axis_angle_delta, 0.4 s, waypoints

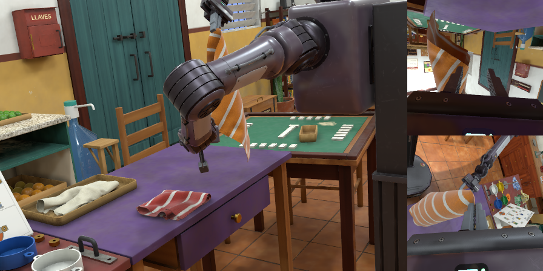R 482 -70 1297, -31 70 -64, 23 71 67, 2. L 441 106 998, 54 -82 -21, 84 55 0, 45. Base. Camera -427 1213 1341, 60 -77 -24, -80 -59 -11

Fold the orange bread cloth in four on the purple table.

right position: 0.0 -0.1 0.1; rotation: 0.69 0.54 -0.48 0.1; gripper: 0.0
left position: 0.4 -0.6 -0.1; rotation: -0.44 -0.21 -0.87 2.3; gripper: 4.2
base: 0.1 0.0 0.0
